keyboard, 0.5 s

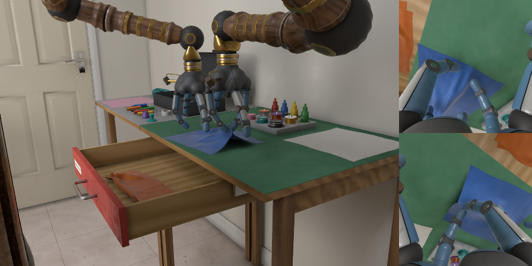R 77 250 998, 0 100 0, -26 0 96, 195, tips 0 -139 160, 9 0 178, 0 139 161, -9 0 178. L -25 279 1177, 0 100 0, -27 0 96, 195, tips 0 139 160, 30 0 179, 0 -138 162, -30 0 179. Base. Camera 1134, -1 26 97, 100 3 0

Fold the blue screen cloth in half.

L> a6 f7 s6
